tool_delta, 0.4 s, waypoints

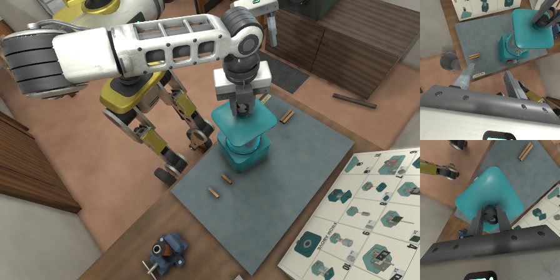R 17 450 324, 0 100 0, 100 0 9, 28. L 80 437 523, 16 82 -55, -96 0 -28, 65. Base. Camera 707, -12 87 47, 99 14 0

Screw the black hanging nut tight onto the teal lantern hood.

R500500502500500500516 L500499501500500500500 B500500500
